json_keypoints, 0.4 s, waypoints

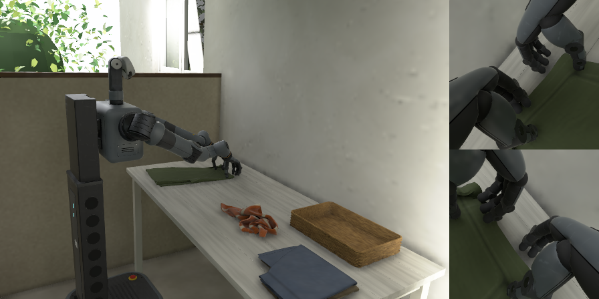R 739 18 822, 4 0 -100, 97 26 3, 51, tips 16 13 124, 27 81 125, 6 81 124, -16 81 121. L 728 126 833, 3 -2 -100, -89 45 -3, 28, tips 17 -24 123, 26 -69 125, 6 -69 124, -15 -69 121. Base. Camera -497 -1658 1548, 56 79 -27, 82 -57 4
{"right": {"points": [734.6, 18.4, 941.9, 704.4, 9.1, 820.7, 773.3, 27.4, 823.2], "thumb": [16.5, 12.9, 124.1], "index": [26.6, 80.8, 124.7], "middle": [5.6, 80.5, 124.4], "ring": [-15.7, 81.2, 120.8]}, "left": {"points": [724.9, 128.5, 952.8, 706.7, 136.9, 832.1, 749.7, 115.3, 833.7], "thumb": [17.0, -24.4, 123.3], "index": [25.5, -68.9, 124.5], "middle": [5.6, -69.2, 124.2], "ring": [-14.6, -69.1, 121.1]}, "base": [0.0, 0.0, 0.000]}

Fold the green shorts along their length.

{"right": {"points": [734.0, 17.6, 938.4, 703.1, 8.3, 817.2, 773.9, 26.9, 819.8], "thumb": [18.5, 10.9, 123.1], "index": [27.1, 80.8, 124.9], "ring": [-15.6, 81.4, 120.8]}, "left": {"points": [725.9, 127.6, 949.8, 707.1, 136.3, 829.1, 750.5, 114.4, 830.6], "thumb": [17.0, -24.1, 123.4], "index": [25.0, -69.4, 124.8], "middle": [5.6, -69.3, 124.3], "ring": [-14.8, -68.8, 121.2]}}
